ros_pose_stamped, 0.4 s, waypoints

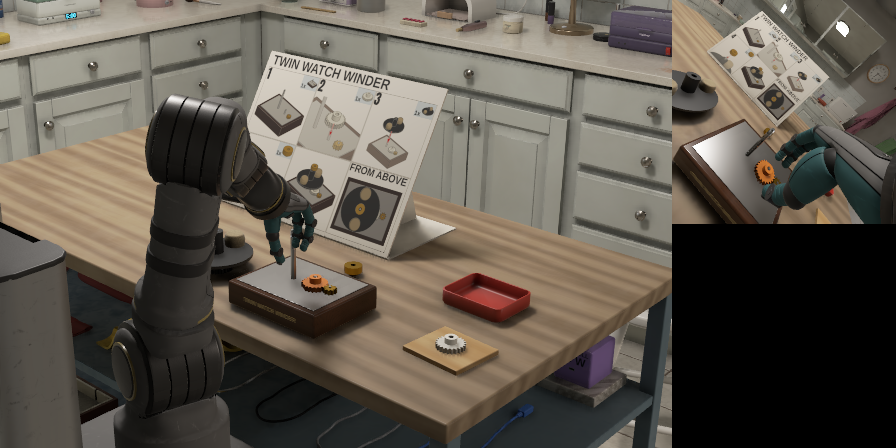R 421 168 117, 16 8 -98, 98 9 17, 31, tips 12 17 105, 20 61 105, 5 61 106. Base. Camera -614 -857 732, 69 62 -37, 67 -74 0
pose: {position: {x: 0.4210, y: 0.1682, z: 0.1174}, orientation: {x: 0.670, y: 0.737, z: 0.085, w: 0.031}}
gripper: {position: 0.0315}
thumb: {thumb_x: 0.0124, thumb_y: 0.0171, thumb_z: 0.1047}
index: {index_x: 0.0200, index_y: 0.0611, index_z: 0.1053}
middle: {middle_x: 0.0055, middle_y: 0.0614, middle_z: 0.1056}
base: {forward: 0.0000, left: 0.0000, turn_left: 0.000}

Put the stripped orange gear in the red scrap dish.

pose: {position: {x: 0.4587, y: 0.1620, z: 0.1101}, orientation: {x: 0.590, y: 0.807, z: 0.014, w: 0.004}}
thumb: {thumb_x: 0.0125, thumb_y: 0.0172, thumb_z: 0.1047}
index: {index_x: 0.0199, index_y: 0.0611, index_z: 0.1053}
middle: {middle_x: 0.0055, middle_y: 0.0614, middle_z: 0.1055}
base: {forward: 0.0001, left: 0.0000, turn_left: 0.000}
